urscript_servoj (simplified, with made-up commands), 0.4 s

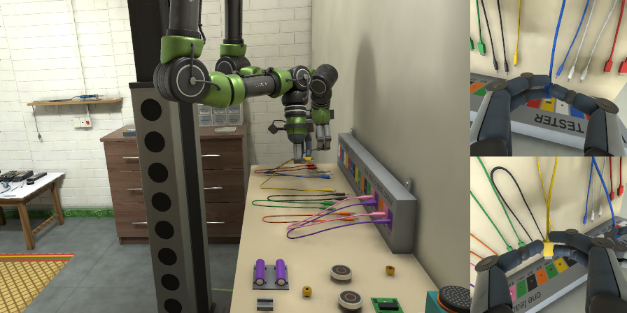R joints -45 -17 108 -16 -104 -35, 298 -20 911, 16 32 -93, 14 93 35, 8, tips 0 -15 128, 12 8 130, -12 12 130. L joints -26 -12 103 -27 -106 -59, 354 124 904, 5 -16 -99, -14 98 -16, 2, tips 0 10 125, 12 -7 130, -12 -11 130. Torso joints 801. Base. Camera 321 -1067 1225, -21 94 -27, 98 20 -5
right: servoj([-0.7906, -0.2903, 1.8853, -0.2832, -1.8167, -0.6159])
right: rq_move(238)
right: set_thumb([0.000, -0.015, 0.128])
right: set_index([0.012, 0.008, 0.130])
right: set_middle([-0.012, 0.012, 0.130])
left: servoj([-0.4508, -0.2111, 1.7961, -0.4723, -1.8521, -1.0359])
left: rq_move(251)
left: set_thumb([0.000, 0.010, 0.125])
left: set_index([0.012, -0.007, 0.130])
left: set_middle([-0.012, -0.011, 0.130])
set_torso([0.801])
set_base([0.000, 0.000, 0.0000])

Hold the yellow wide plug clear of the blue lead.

right: servoj([-0.7555, -0.3742, 1.9215, -0.2396, -1.8066, -0.4628])
right: rq_move(255)
right: set_thumb([0.000, -0.011, 0.126])
right: set_index([0.012, 0.005, 0.128])
right: set_middle([-0.012, 0.007, 0.128])
left: servoj([-0.6349, 0.0418, 1.4008, -0.5372, -1.9375, -0.8937])
left: rq_move(255)
left: set_thumb([0.000, -0.006, 0.113])
left: set_index([0.012, 0.009, 0.119])
left: set_middle([-0.012, 0.006, 0.119])
set_base([0.000, 0.000, 0.0001])
